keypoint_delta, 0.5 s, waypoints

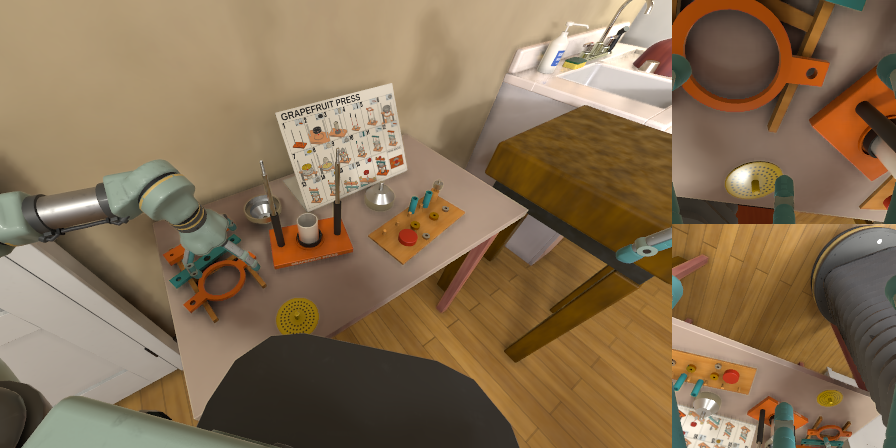R 424 259 149, 0 100 0, -88 0 -48, 142, tips 0 -82 147, 71 41 147, -71 41 147. L -251 502 369, 10 98 19, -9 -18 98, 137, tips 0 77 147, 66 -38 146, -66 -38 147. Base. Camera 599, 0 73 68, 100 0 0

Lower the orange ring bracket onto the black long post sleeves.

R500500500 L480533503512535462441479449t500500500i501499500m500499500 B500500500
